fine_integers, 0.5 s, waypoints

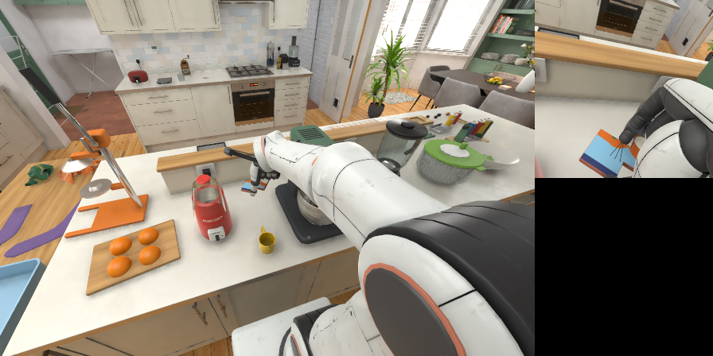R 567 8 218, 10 23 -97, 88 -47 -2, 31, tips 21 30 176, 22 100 178, 9 64 89, -14 61 79, -31 59 72. Base. Head -17 41. Camera 21 132 742, 72 -22 -66, -30 -95 0
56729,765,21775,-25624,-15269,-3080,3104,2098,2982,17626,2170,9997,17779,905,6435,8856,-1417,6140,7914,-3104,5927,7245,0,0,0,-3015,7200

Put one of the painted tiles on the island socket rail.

74325,2954,23866,-21846,-19841,-2912,1601,2409,5576,17026,2459,7658,17190,908,6438,8847,-1440,6189,7865,-3027,5877,7305,-2,6,-1,-3033,7194
